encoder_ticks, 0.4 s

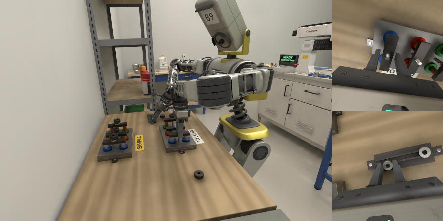R joints 95 63 -125 132 -149 61 91, 410 -237 22, 56 0 -83, -1 -100 0, 25. L joints 94 37 -102 127 84 -81 90, 327 103 72, 4 0 -100, -1 -100 0, 38. Torso joints 424. Base. Camera 494 814 440, -14 -93 -33, -99 17 -4
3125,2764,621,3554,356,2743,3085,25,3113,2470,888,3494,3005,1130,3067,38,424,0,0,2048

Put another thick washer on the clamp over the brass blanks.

3169,2758,654,3591,437,2790,3066,0,3146,2493,920,3507,3055,1103,3065,38,424,0,0,2048
